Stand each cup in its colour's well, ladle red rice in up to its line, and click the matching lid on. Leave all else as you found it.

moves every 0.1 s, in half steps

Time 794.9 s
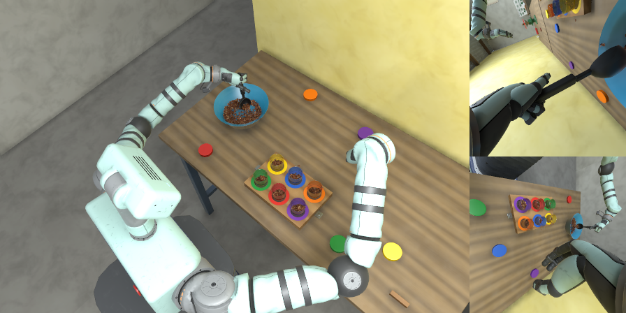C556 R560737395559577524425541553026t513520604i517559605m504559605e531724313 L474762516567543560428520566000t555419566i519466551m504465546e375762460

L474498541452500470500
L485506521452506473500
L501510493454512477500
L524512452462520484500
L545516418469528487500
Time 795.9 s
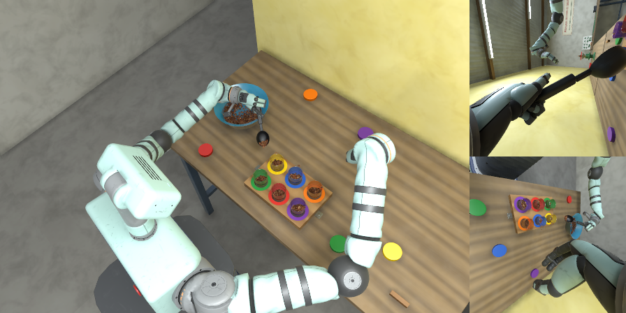C556 R560737395559577524425541553026t513520604i517559605m504559605e531724313 L496769477589546498466568565000t555419566i519466551m504465546e391773452

L572506351500538500500
L572504351502536501500
L566502355504534501500
L549500369515528497500
L528496391526520493500e530500486
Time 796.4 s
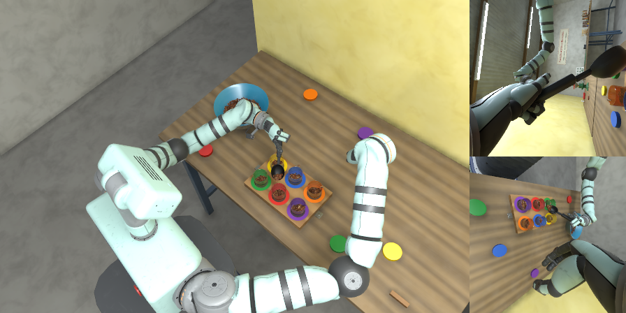C556 R560738395559577524425541553026t513520604i517559605m504559605e532724313 L512771438585546476488563577000t555419566i519466551m504465546e406777444

L507490417539512491500e506498499
L490484440546504489500
L484480450547500487500
L484480453546500489500
L486482452544502487500
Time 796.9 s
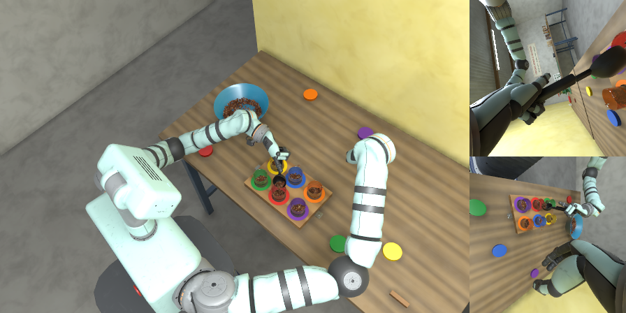C556 R560737395559577524425541553026t513520604i517559605m504559605e532724313 L511767423589544493495527596000t555419566i519466551m504465546e404777445

L485484449544502487500
L484488448543500489500
L484490448543500489500
L484496448543500489500
L484502448543500489500
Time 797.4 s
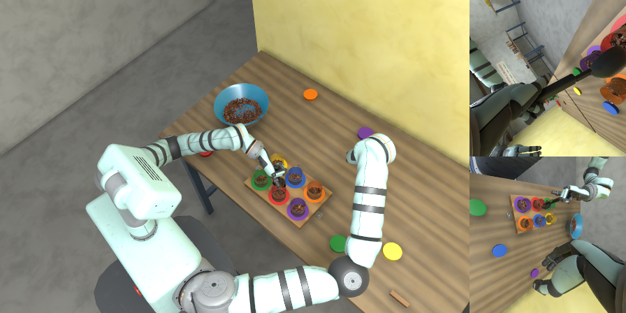C556 R560737395559577524425541553026t513520604i517559605m504559605e532724313 L507765409594533509495486599000t555419566i519466551m504465546e403776447

L482506446543502489500e510512485
L484508448543502489500
L486502457536500491500
L486490473528498492500
L487470513511494496500
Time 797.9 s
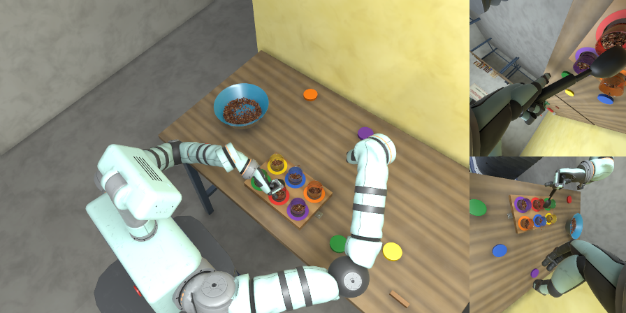C556 R560737395559577524425541553026t513520604i517559605m504559605e532724313 L504765399596520519492455589000t555419566i519466551m504465546e406778443

L482456556494486498500
L472464602487476497500e450490529
L463478635484468497500e426500527
L455486650484464494500e417500525
L452490655484460494500e415498521
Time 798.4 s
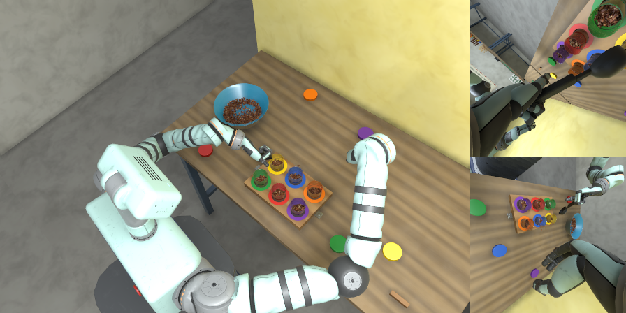C556 R560738395559577524425541553026t513520604i517559605m504559605e532724313 L495759433589521541467467589000t555419566i519466551m504465546e391775451

L452494655485460496500e422494513
L449494655485460496500e431492508
L446494655487460494500e441492505
L445496657487460494500e451492506
L442498657485460496500e462488505
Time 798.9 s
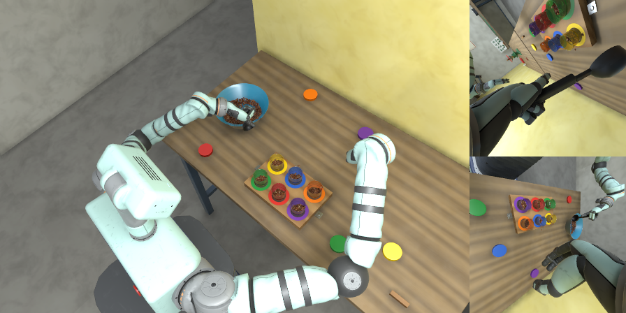C556 R560737395559577524425541553026t513520604i517559605m504559605e531724313 L480758476570526566436481575000t555419566i519466551m504465546e373772454

L441498659485460496500e474486507
L439498658485460496500e484484507
L436500655485460496500e494484511
L436498649487460494500e503482513
L439500639488462495500e511480515
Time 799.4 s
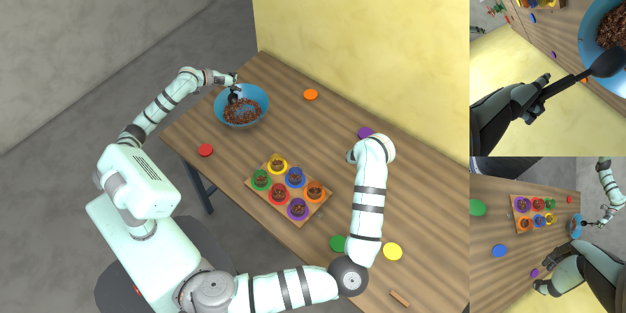C556 R560737395559577524425541553026t513520604i517559605m504559605e531724313 L463758519545534583413493550000t555419566i519466551m504465546e368768456

L452500608491470498500e515480513
L465500573493480499500e515486510
L481498536496488499500
hold
hold
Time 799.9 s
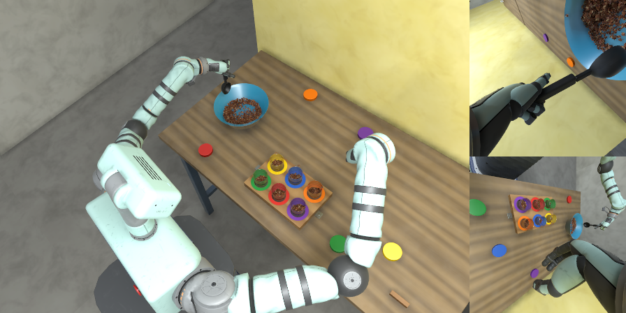C556 R560737396559577524425541553026t513520604i517559605m504559605e532724313 L456759533534537586408496538000t555419566i519466551m504465546e370764459

hold
hold
hold
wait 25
L503496497500510500500
L508498496500524500500
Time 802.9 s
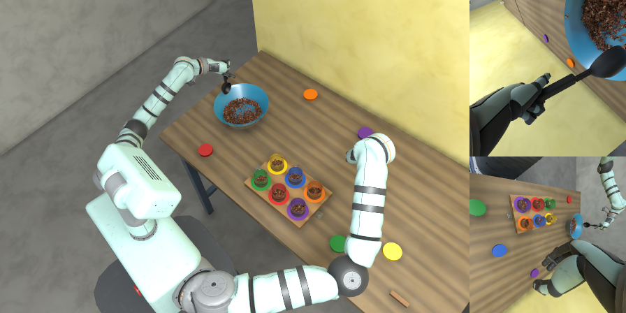C556 R560737395559577524425541553026t513520604i517559605m504559605e532724313 L457759533537537585409496541000t555419566i519466551m504465546e370764459

L514500496500536500500
L518508494500542500500
L516526493501538498500
L513546490503528500500
L506562487502516501500
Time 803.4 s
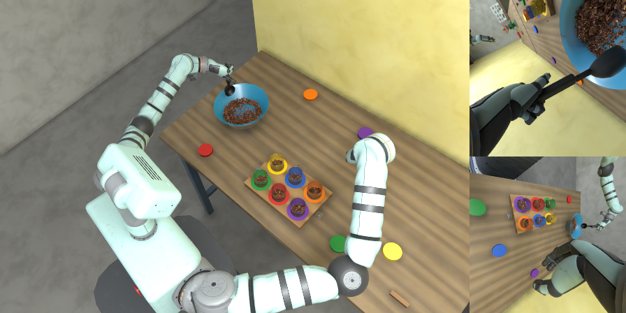C556 R560737396559577524425541552026t513520604i517559605m504559605e532724313 L462766531562536569427496568000t555419566i519466551m504465546e378763460

L503568484502506501500
L499560479502498501500
L496548471500494503500
L497530463499486502500
L498514459500478500500
